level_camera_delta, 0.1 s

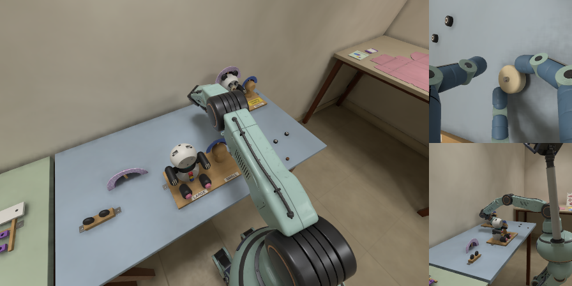R 102 643 581, 72 61 -32, -57 79 24, 35, tips 0 -25 146, 23 13 146, -23 12 146. Base. Head -31 52. Camera 675, 0 79 62, 100 0 0

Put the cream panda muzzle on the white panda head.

R500493500500500500498t500500500i500500499m501500500 E500500
